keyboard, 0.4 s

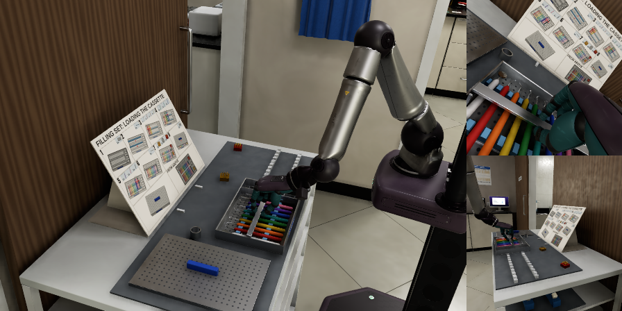R 111 741 1025, -23 97 8, -91 -24 32, 2, tips 15 34 124, 16 57 125, 7 45 62, -10 42 56, -22 42 51. Base. Camera 1646, 2 48 88, 100 -5 0

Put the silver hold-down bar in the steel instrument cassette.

> d4 f2 s1 x2
